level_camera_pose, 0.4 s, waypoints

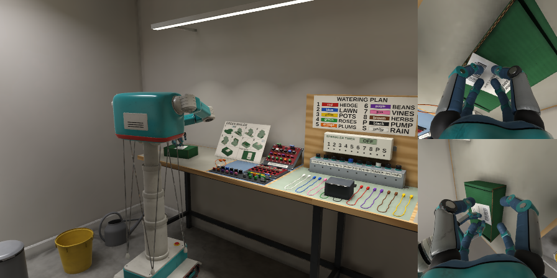R -220 455 2209, 35 72 60, -86 50 -10, 59, tips 0 -36 123, 37 0 124, 0 36 123, -37 0 123. L -257 509 2338, 1 100 0, -84 1 55, 23, tips 0 18 124, 18 0 123, 0 -18 123, -18 0 123. Base. Camera 1454, 0 20 98, 100 2 0
R445614802535572560414550490059t500500500i500500500m500500500r500500500 L436627835501600500416501555023t500500500i500500500m500500500r500500500 B500500500

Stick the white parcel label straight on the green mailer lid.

R445614802535572560414550490060 L439627836501600500413501549045t500510500i511500500m500489500r489500500
